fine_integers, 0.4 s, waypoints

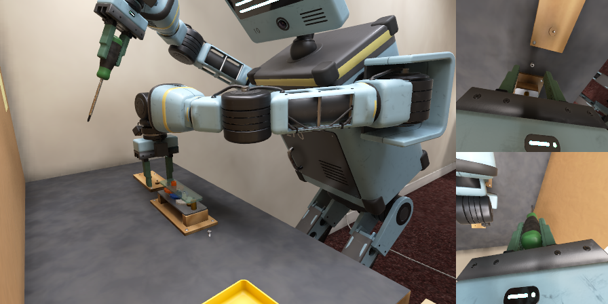R 614 -84 376, 40 12 -91, 69 61 39, 29. L 521 -122 50, 0 1 -100, -99 -17 0, 50. Base. Camera 658 641 322, -41 -88 -25, -91 42 -2
61416,-8388,37598,11885,25233,4163,2881,52058,-12199,5030,-24008,20236,118,5025,0,0,0

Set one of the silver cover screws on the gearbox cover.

61401,-8387,37640,11883,25227,4167,64,52064,-12189,1942,-24010,20234,108,2225,-13,-11,0
